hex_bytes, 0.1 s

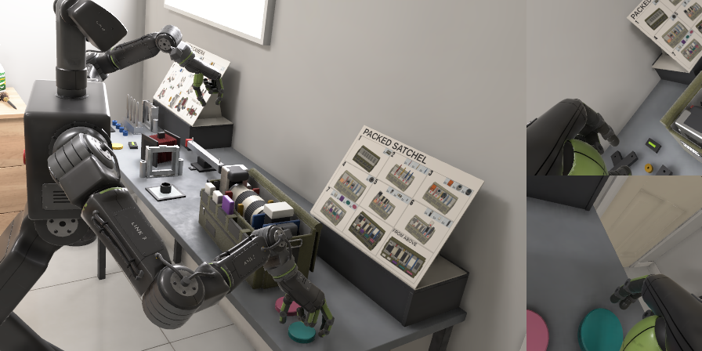R 186 782 1039, 0 100 0, 96 0 -29, 78, tips 15 0 125, 24 93 126, 6 93 125, -10 41 66, -22 39 59. L -109 452 1649, 17 99 1, -97 17 -14, 14, tips 15 -26 124, 15 -68 125, 6 -43 74, -10 -40 66, -22 -39 59. Base. Camera 814, 5 38 92, 99 -12 0

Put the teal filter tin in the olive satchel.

7FF802842800800800306800800800800800800800800800800800800800800800800800800800800800DA0800800800800800800800800800800800800800800800800800800
